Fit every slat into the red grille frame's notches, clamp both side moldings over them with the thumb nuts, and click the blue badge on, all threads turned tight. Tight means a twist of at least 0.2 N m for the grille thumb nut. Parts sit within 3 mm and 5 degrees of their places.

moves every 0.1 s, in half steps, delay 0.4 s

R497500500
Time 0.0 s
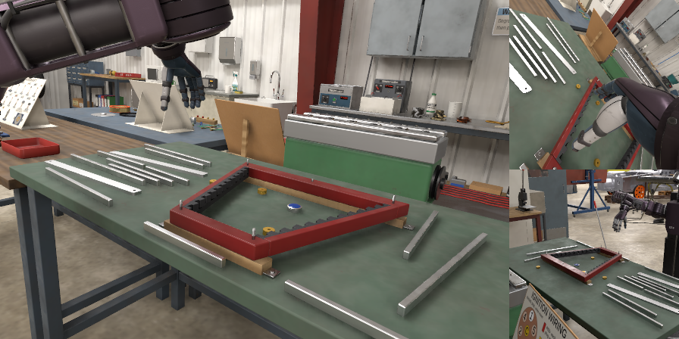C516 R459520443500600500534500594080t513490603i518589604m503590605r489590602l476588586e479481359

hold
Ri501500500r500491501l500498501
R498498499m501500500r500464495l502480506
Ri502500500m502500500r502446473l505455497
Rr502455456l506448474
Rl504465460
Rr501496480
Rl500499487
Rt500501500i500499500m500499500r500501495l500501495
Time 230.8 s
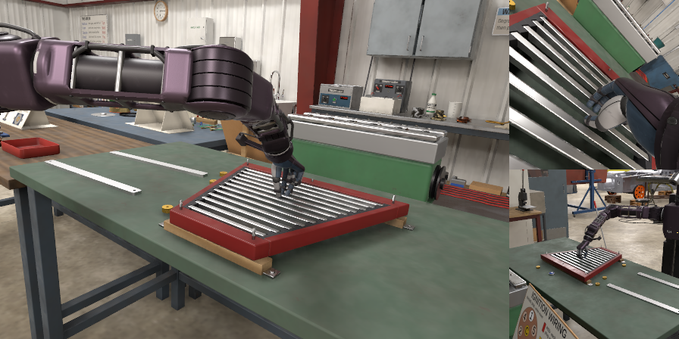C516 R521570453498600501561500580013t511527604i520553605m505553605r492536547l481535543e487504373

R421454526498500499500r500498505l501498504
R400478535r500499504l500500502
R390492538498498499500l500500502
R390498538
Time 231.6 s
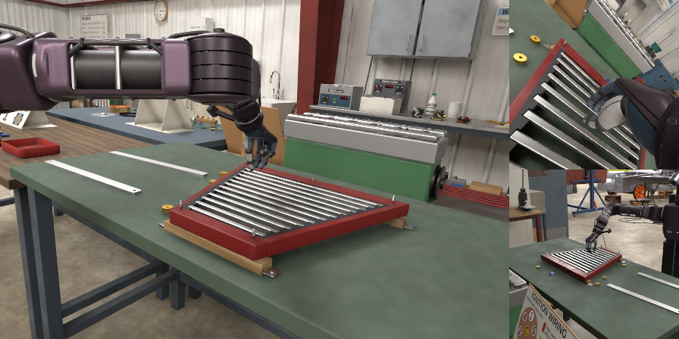C516 R501555460501600500560500580014t512526605i520553605m505553605r492534554l482533548e487500374

R390500538
R392500537
R392500537e474486587
R390500535499498502500e464478590
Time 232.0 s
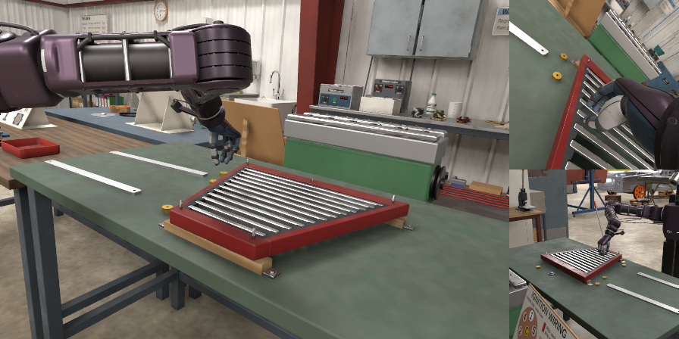C516 R479555467500600500560500580014t512526605i520553605m505553605r492534555l482533550e486496385

R390498535e452468593
R390498535500496500500e440458593
R392498537e430454590
R393500535e418456586
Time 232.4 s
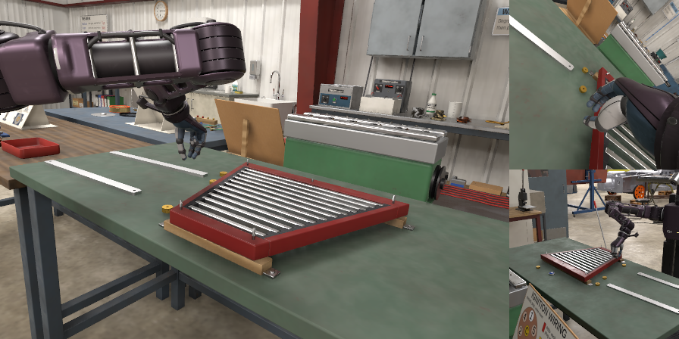C516 R457555475500600500558500581014t512526605i520553605m505553605r492534555l483533550e482493402

R392500537e406456583
R392498537500498500500e402464573
R393496535e409484564
R393498535500498500500e414500557
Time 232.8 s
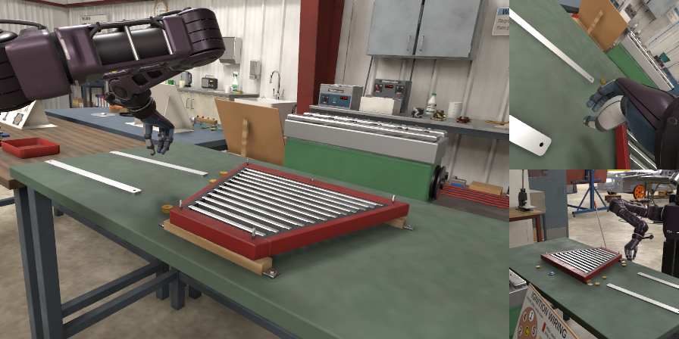C516 R435555482500600500557500582014t512526605i520553605m505553605r492534555l483533550e470486422

R393500535502498501500e415510553
R393504535e408506545
R397508533502498501500
R413518527500496500500e434540535
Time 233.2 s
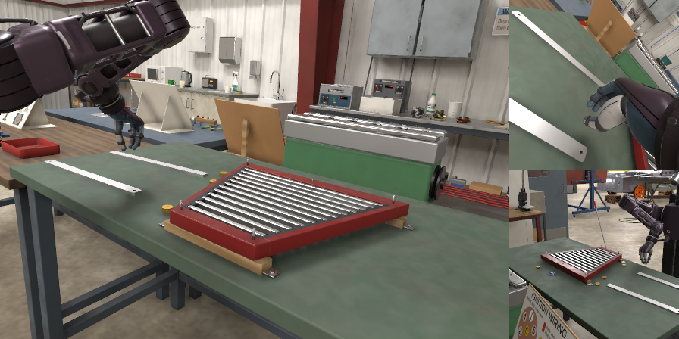C516 R413555490500600499556500583014t512526605i520553605m505553605r492534555l483533550e450479438

R435532520e462566530
R462546513e484580523
R482556505e497580515
R493556500e504568508
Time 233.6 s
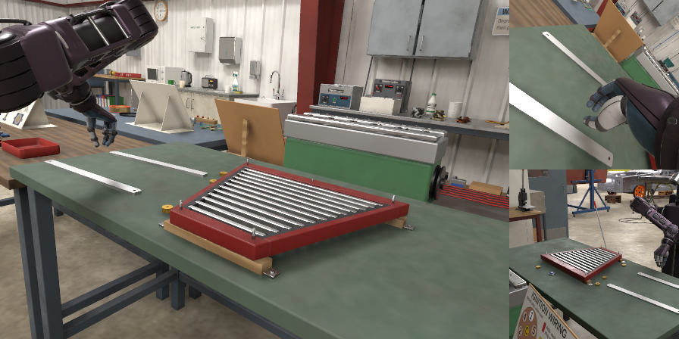C516 R392556497500600500555500583014t512526605i520553605m505553605r492534555l483533550e432481447

R498548499e505552503
R500534497e504534501
R500516497
hold
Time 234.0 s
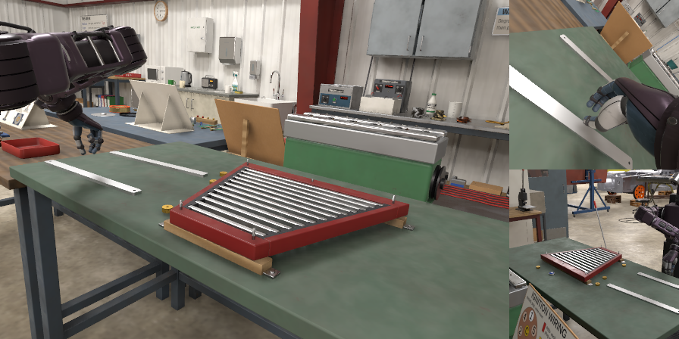C516 R382564500500600499554501584014t512526605i520553605m505553605r492534555l483533550e426496452

hold
hold
hold
hold
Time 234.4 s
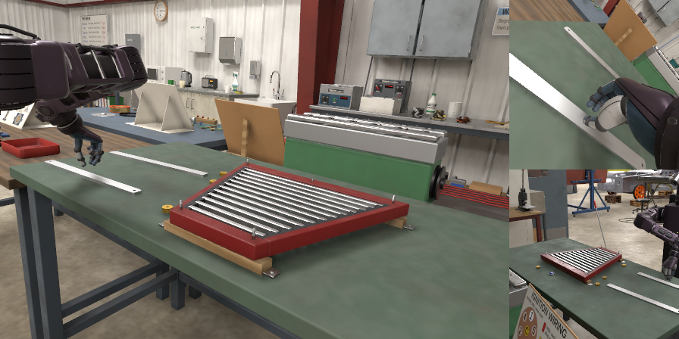C516 R382572500500600499554501584014t512526605i520553605m505553605r492534555l483533550e427503453

R500500497
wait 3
R498504499t500488500i500512500m500511500
R498508499t500486500i500514500m500513500
R498508499
R498506499
R498506499
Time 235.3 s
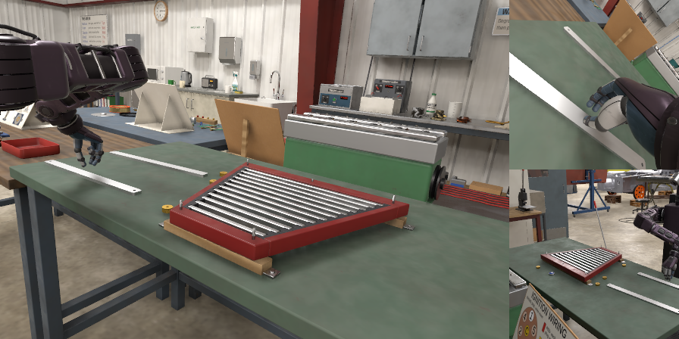C516 R382572500500600500554500584015t512526605i520553605m506554605r492534555l483533550e427503453

R498508499
R498508499
R498508499
R498508499
